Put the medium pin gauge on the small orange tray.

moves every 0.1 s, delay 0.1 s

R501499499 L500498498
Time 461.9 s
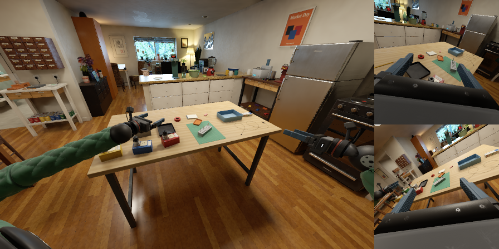C530 R615576369449507586583529547110e660649224 L455579411547507588588504453110e325600297

R501497499 L500496498
R500491498e499493502 L500491498e501493503
R500483498e499485502 L500483498e502486503
R501476498e499479503 L500476498e501479503
R501472498e501477505 L500472498e500474505
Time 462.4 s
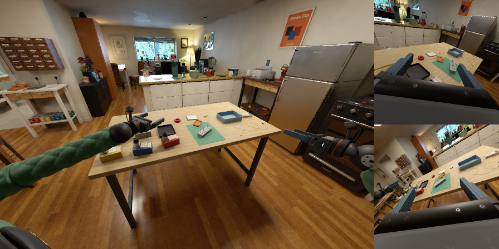C530 R615575368449507586583529547110e661650224 L455578411547507588588504453110e325600297

R501473499e501477505 L500473499e501474505
R501477499e500479503 L500476499e501477504
R501478499e499479502 L500477499e501479503
R500478498e499480502 L500478498e502480503
R500479498e498481502 L500479498e502481503
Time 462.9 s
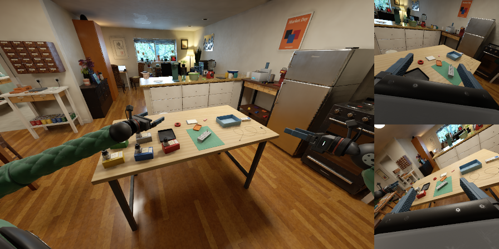C530 R615574369449507586583529547110e661648224 L455577411547507588588504453110e324598298

R501478499e499480503 L500477498e501479503
R501478499e499479502 L500477498e501479503
R501478499e499479502 L500477498e502480503
R500481498e498481500 L500481498e502483502
R500487498e497486500 L500487498e503488501
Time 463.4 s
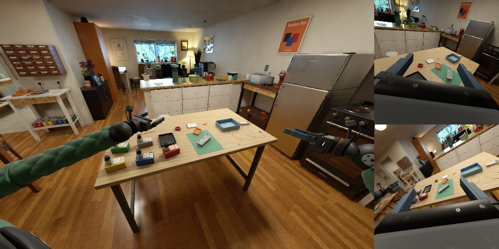C530 R615574369449507586583529547110e661649224 L455577411547507588588504453110e324599298

L500494498
hold
R501499499
hold
hold
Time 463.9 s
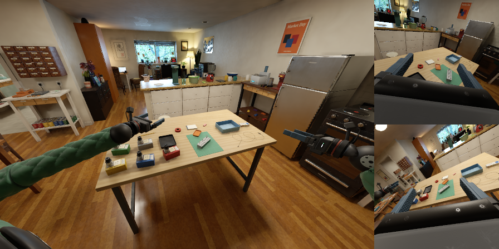C530 R615576369449507586583529547110e660649223 L455579411547507588588504453110e325600297

L505500501499500501500
L510504504497499501500
L515507508495498502500e516515525
L517509509494498502500e525533526
L519510510494498502500e530542526
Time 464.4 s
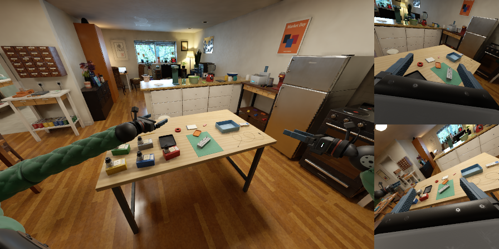C530 R615576369449507586583529547110e660649224 L460582414545513588589503454110e327601303

L523512511493498502500e539549530
L529515515491497503500e546546537
L534519518489497503497e549536543
L539523521487496504500e554530547
L541526522486496504484e558527547
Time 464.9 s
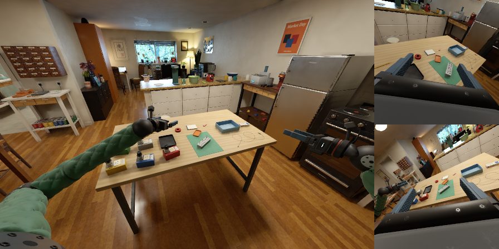C530 R615576368449507586583529547110e660649223 L474591422540529587591500458110e346622319

L543525522486496505500e560523545
L541526522486496505488e559519540
L541527522486496504500e560516537
L539529522486496504487e558513533
L539530522486495505500
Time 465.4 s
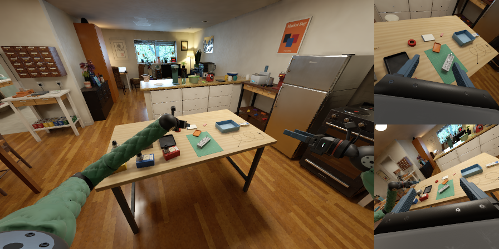C530 R615576368449507586583529547110e660649223 L495606435530553579594498466072e375632340

L538531522486495505487
L537532521486495504500
L536533520486496504487
L535536520486496504500e556505518
L532537519487496504489e554504515
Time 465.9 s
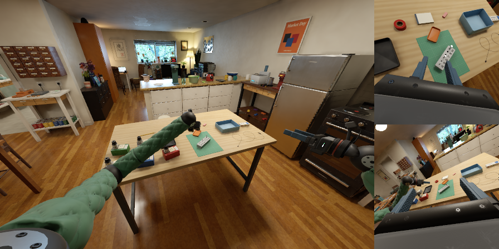C530 R614576368449507586583529547110e660649223 L513621445520572567596498473043e402635353

L529537517487496504500e550502512
L524534514488496504500
L518529511490497503500
L512524507493497502500
L507516505496498501500
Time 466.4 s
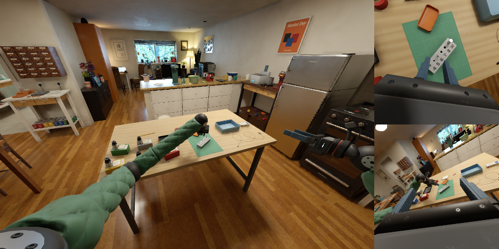C530 R614576367449507586583529547110e659649222 L528642454510587549598500480032e424636359

L504509502497499501497
L501503501499500500497
L499500500500500500500
hold
hold
hold
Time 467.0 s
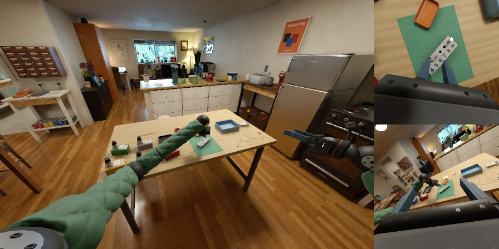C530 R614576367449507586583529547110e659649222 L530646455508588546598500482029e428636360

L499498499
hold
hold
R499498499
hold
L498498499
L498497499
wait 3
L500504506
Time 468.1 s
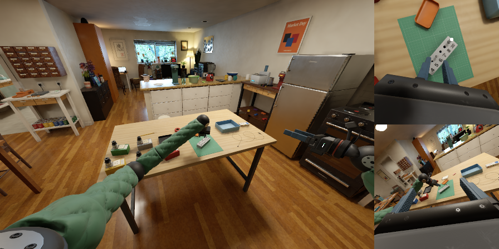C530 R614576367449507586583529547110e659649222 L530645455508588546598500482029e428636360

L502511512
L502518513
L501520510
L500517506
L500510502500500500493
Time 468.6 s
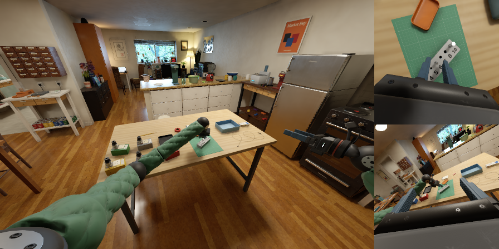C530 R614576367449507586583529547110e659649222 L531653461508589546598500482029e430636360

L499504499
L499501499
L499500499500500499478
hold
L498499500500500500500
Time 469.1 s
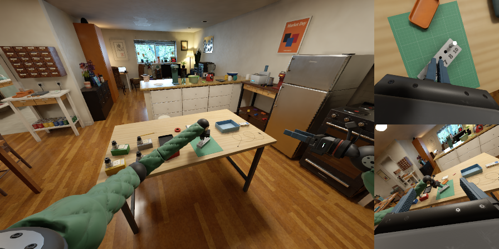C530 R614576367449507586583529547110e659649222 L531656461509589546598500482005e430637359

hold
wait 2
L499495499500500500509e508501501
L499491499
L499486499
L499482500
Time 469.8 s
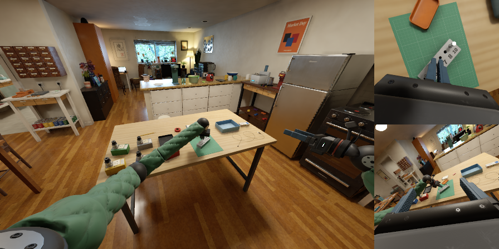C530 R614576367449507586583529547110e659648222 L531654461508589545598500482005e431637359

L499480500
L498480501
L496483509
L493488520499500500500
L491493529498500500500
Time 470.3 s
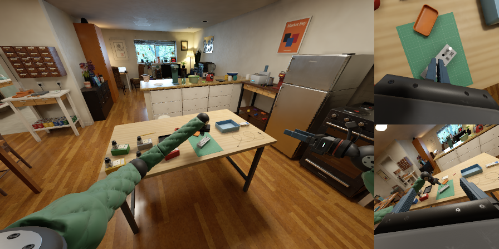C530 R614576367449507586583529547110e659648222 L531645464508589545598500482006e431633362

L489497534497500500500
L488500536497500500500
L488501536498500500500
L489503534498500501500
L489505533498500501500
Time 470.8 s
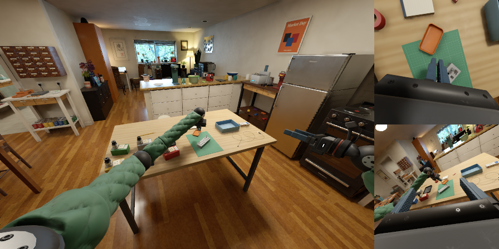C530 R614576367449507586583529547110e659648222 L526645480508591541598500482006e437625368

L491508527499500500500
L492509522499499500500
L495507512
L498504505500500500500
L498503501
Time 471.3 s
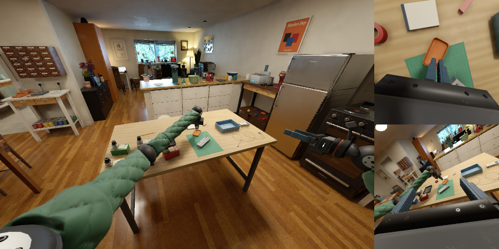C530 R614576367449507586583529547110e659648222 L522650493507592538598500482006e443618371

hold
hold
hold
L500506499
L501513499
L500514498
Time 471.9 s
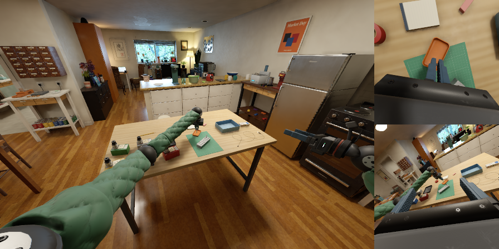C530 R614576367449507586583529547110e659648222 L522653494507592538598500482006e444618371

L499509500
L499505503
L500503506
L501503509
L502505512500500500509
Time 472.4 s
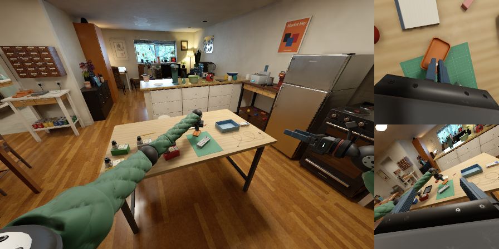C530 R614575367449507586583529547110e659648222 L523657495507592538598500482006e446619371

L502508513
L501510512
L500511510
L501510507
L500508504
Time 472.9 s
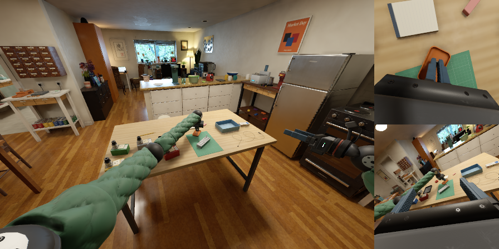C530 R614576367449507586583529547110e659648222 L524662502507593537598500482006e453615372

L499505502
hold
hold
hold
L499499499500500499510
L499499499500500499507
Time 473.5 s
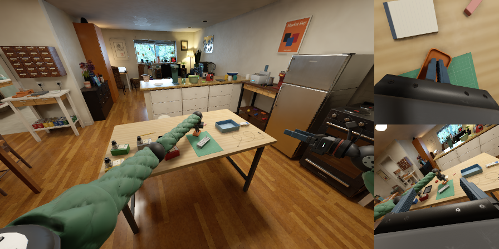C530 R614576367449507586583529547110e659648222 L524665503507592538598500482006e455614373

L499498499500500500500
hold
L499495498
L498490498
L498480496500500500511
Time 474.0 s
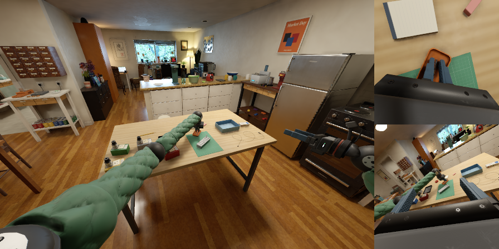C530 R614576367449507586583529547110e659648222 L524665503507592538598500482013e455614373

L498468494
L496460488500500500540
L495456482500500499538
L495457477500500499540
L494460474499500500535e490502499
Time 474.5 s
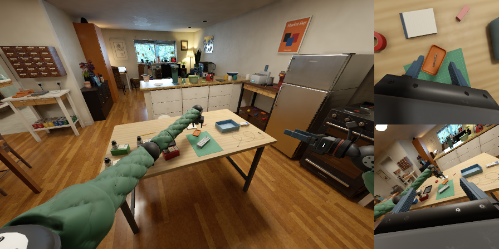C530 R614576367449507586583529547110e659648222 L523647497507592538598500482072e448613373

L494469476499500500527
L496478482
L497488489
L498495495
hold
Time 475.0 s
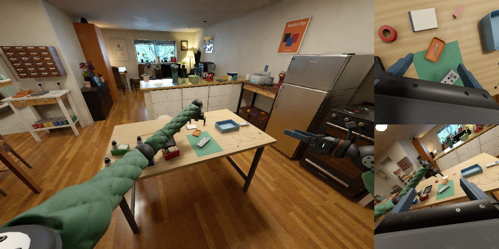C530 R614576367449507586583529547110e659649222 L522635489507592538598500482110e440616372

L499498499
hold
hold
hold
hold
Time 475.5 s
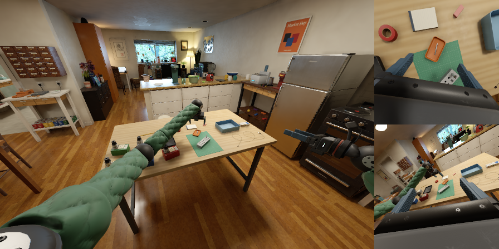C530 R614576367449507586583529547110e659648222 L522635488507592537598500482110e440616372

hold
hold
hold
hold
hold
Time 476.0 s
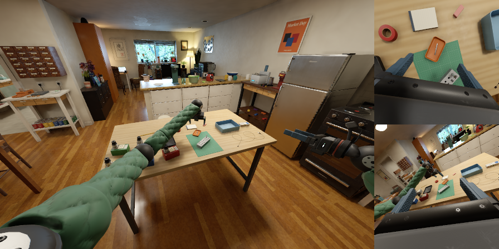C530 R614576367449507586583529547110e659648222 L522635488507592537598500482110e440616372

done
